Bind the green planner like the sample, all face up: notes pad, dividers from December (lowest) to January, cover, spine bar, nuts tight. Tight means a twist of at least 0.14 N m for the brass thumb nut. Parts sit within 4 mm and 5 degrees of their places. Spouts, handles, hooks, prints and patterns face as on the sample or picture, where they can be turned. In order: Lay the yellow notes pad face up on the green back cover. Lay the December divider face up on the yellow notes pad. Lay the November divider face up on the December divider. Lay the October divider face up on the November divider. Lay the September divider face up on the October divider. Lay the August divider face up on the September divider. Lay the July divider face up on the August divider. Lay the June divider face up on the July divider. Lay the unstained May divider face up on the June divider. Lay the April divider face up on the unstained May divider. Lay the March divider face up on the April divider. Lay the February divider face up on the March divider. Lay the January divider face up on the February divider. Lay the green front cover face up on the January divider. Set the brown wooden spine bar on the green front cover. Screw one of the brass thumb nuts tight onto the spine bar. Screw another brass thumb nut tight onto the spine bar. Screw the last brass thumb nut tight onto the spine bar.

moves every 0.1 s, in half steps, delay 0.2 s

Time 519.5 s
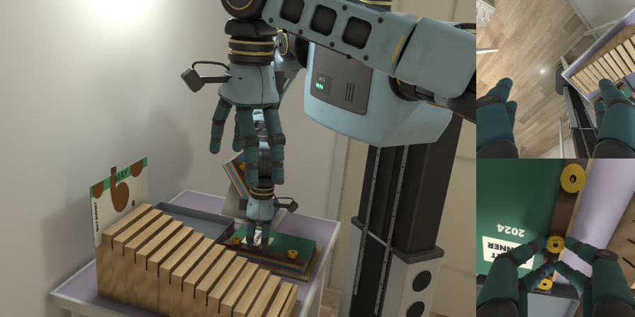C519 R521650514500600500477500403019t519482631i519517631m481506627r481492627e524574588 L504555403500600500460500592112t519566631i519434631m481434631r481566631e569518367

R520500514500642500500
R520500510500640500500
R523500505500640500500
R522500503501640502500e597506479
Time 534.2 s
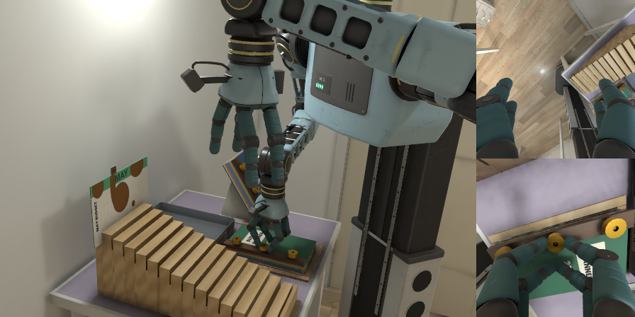C519 R528651517500600500420500560017t518484630i519517630m481505627r481495627e559576583 L504555403500600500461500592112t519566631i519434631m481434631r481566631e569518367

R504500501500518500500
R504500499500524500500
R504500499500524500500t501517493i499474488
R504500501500518500500i499474488m500486492r500514492
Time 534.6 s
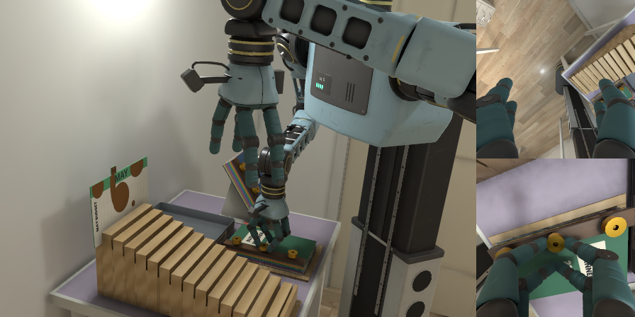C519 R528651517501600500423500563017t518484630i519517630m481506627r481495627e560576583 L504555403500600500461500592112t519566631i519434631m481434631r481566631e569518367

R503500501i499475488
Rt501516494i499475489m500487493r500513493
Ri499475488
Ri499475489
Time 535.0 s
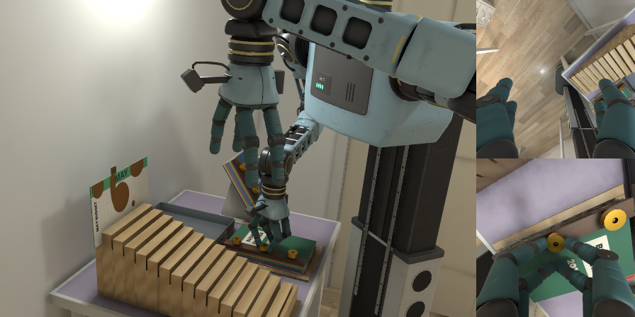C519 R528651516501600500430500571017t518484630i519517631m481506627r481495627e563576582 L504555403500600500461500592112t519566631i519434631m481434631r481566631e569518367

Rt501512495i499481492m500490495r500510495
Rt500504499i500493498m500497499r500503499
Rt500499500i500501500m500501500r500499500
Rt500497500i500503500m500503500r500497500
Rt500495500i500505500m500505500r500495500
Rt501483500i500517500m500521503r500479503
Rt501485500i500514500m500522503r500478503
Rt501491500i500509500m500519502r500481502
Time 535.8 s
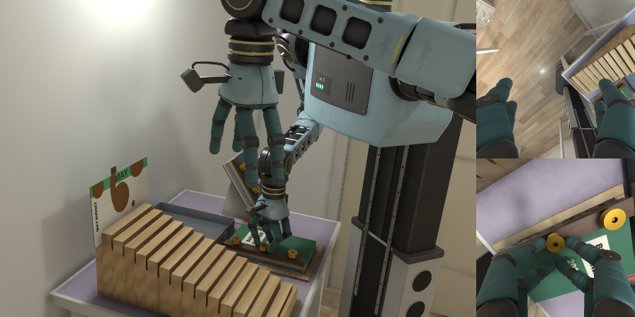C519 R528651516501600500430500572027t518479631i519521631m481510628r481490628e563576581 L504555403500600500461500592112t519566631i519434631m481434631r481566631e569518367

Rr500489501
hold
R503498501m500503500
R503494501r500498500
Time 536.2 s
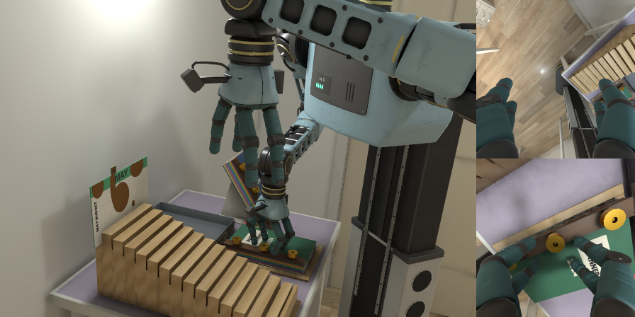C519 R528651516501600500430500572050t519467631i519533631m481531630r481469631e563576581 L504555403500600500461500592112t519566631i519434631m481434631r481566631e569518367

R503490501
R501480502
R498470501
R490460501
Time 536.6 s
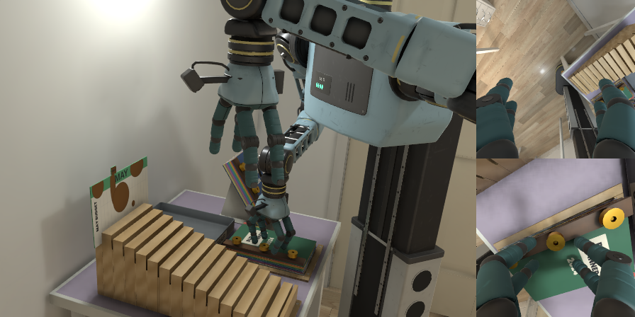C519 R528650516501600500430500572050t519467631i519533631m481532630r481467631e563576582 L504555403500600500461500592112t519566631i519434631m481434631r481566631e569518367

R480454503
R459452504e477508502
R443452505e467516497
R428454506e461524490
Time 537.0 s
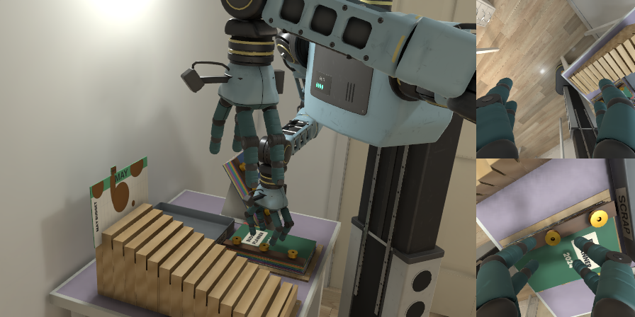C519 R526643516501600500430500572050t519467631i519533631m481533630r481467631e563576582 L504555403500600500461500592112t519566631i519434631m481434631r481566631e569518367

R424456505e457526485
R425458505e456526483
R434462504e458524483
R451472504
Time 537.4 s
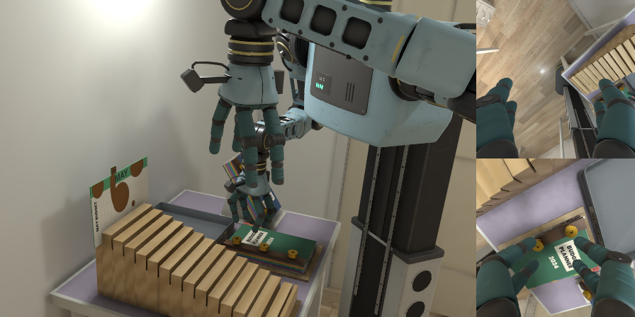C519 R514635517501600500430501572050t519467631i519533631m481533630r481467631e557579581 L504555403500600500461500592112t519566631i519434631m481434631r481566631e569518367

R467482503
R484490501
hold
hold
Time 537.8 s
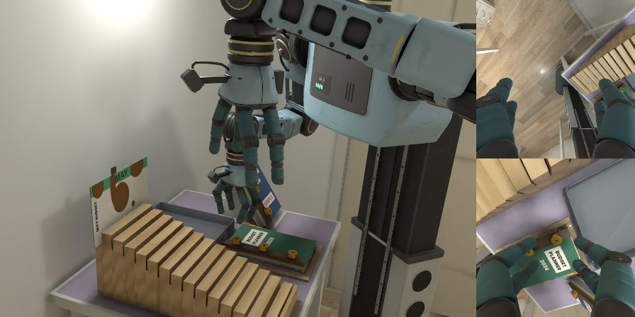C519 R505630518501600500430500572050t519467631i519533631m481533630r481467631e551582579 L504555403500600500461500592112t519566631i519434631m481434631r481566631e569518367

hold
hold
hold
hold
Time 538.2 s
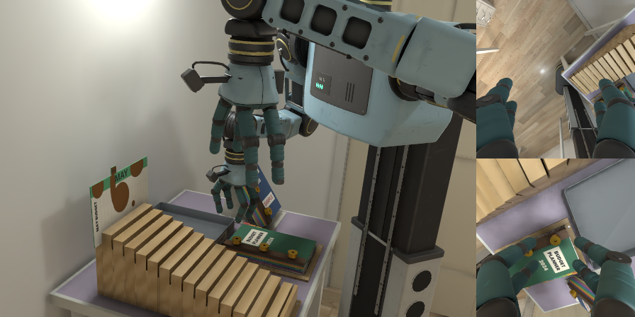C519 R505630518501600500430500572050t519467631i519533631m481533630r481467631e550583578 L504555403500600500460500592112t519566631i519434631m481434631r481566631e569518367

hold
hold
hold
hold
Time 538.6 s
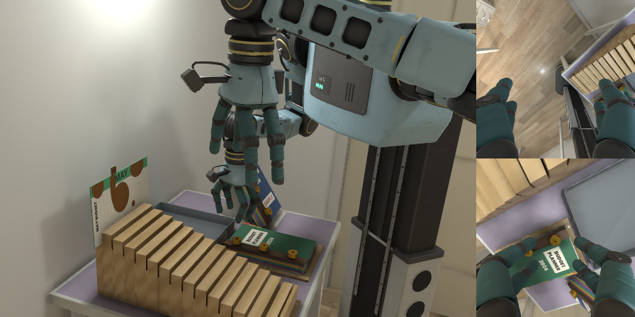C519 R505630518501600500430500572050t519467631i519533631m481533630r481467631e550583578 L504555403500600500461500592112t519566631i519434631m481434631r481566631e569518367

done
